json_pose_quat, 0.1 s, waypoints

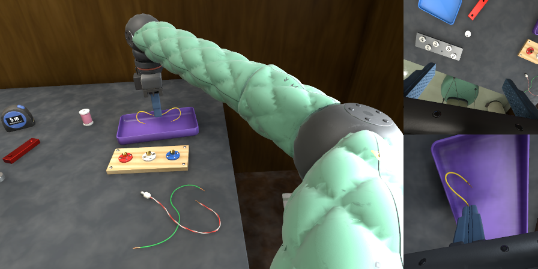R 967 -321 37, 0 0 -100, -100 2 0, 0. L 779 23 308, 0 0 -100, 0 -100 0, 110. Camera 310 -350 394, 82 -11 -56, -17 -98 -5
{"right": {"position": [0.967, -0.321, 0.037], "rotation": [0.000, 0.700, -0.714, 0.000], "gripper": 0.000}, "left": {"position": [0.779, 0.023, 0.308], "rotation": [0.001, -1.000, 0.000, 0.001], "gripper": 0.110}}

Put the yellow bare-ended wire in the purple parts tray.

{"right": {"position": [0.975, -0.322, 0.023], "rotation": [-0.001, 0.700, -0.714, 0.000]}}
